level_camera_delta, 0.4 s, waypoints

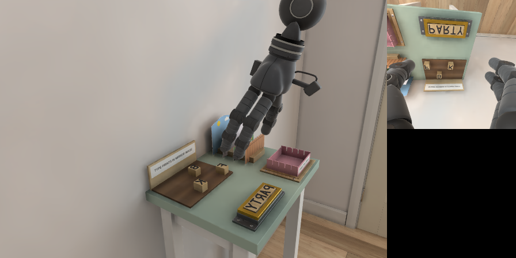R 115 233 548, -29 95 11, -60 -9 -79, 139, tips 0 -82 176, 15 80 178, -15 80 178. Camera 409, -2 36 93, 100 5 0

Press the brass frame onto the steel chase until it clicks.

done
